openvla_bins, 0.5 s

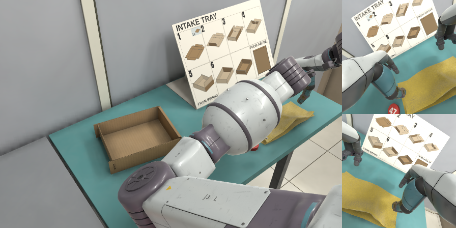R 422 -72 1089, -7 80 60, -56 -53 63, 35, tips 21 20 153, 21 96 155, 9 54 93. L 262 3 1008, 9 73 68, 57 52 -64, 35, tips 21 -19 153, 21 -96 155, 9 -54 93. Base. Camera 710, -1 -76 -65

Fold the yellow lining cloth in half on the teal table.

127 128 130 128 128 128 75 128 128 128 128 128 128 128 128 128 128 128 130 128 128 128 75 128 128 128 128 128 128 128 128 128 128 128 128
